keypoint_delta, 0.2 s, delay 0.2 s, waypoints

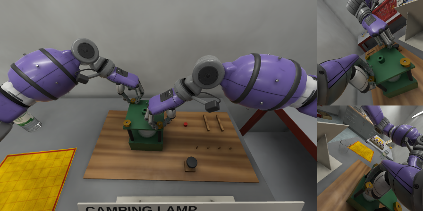R 4 352 242, -5 100 -1, -100 -5 -4, 15, tips 13 31 124, 25 59 124, 8 62 125, -10 40 60. L -104 351 359, 5 100 1, -100 5 -8, 14, tips 17 -32 124, 25 -61 125, 5 -61 125, -10 -40 61. Base. Head 0 47. Camera 1287, 0 73 68, 100 0 0

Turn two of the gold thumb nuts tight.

R500501499486500495516501513t507528489i497491497m498486494r500501497 L500501501513499502486501486t500473489i496516494m500513493r500499496 B501500500 E500496
